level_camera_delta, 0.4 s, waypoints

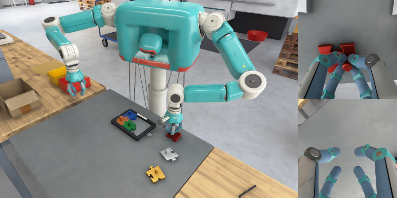R -362 532 837, -1 100 0, 86 1 -52, 35, tips 0 -24 123, 24 0 123, 0 24 123, -24 0 123. L 114 654 679, -1 100 -1, -100 -1 5, 8, tips 0 10 123, 11 0 123, 0 -11 122, -10 0 123. Base. Camera 680, 0 57 82, 100 0 0

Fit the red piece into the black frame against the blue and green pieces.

R500500500500500500501t500500500i501500500m500500500r500500500 L495477501500496500492t500481488i473500480m500527481r527500480 B500500500
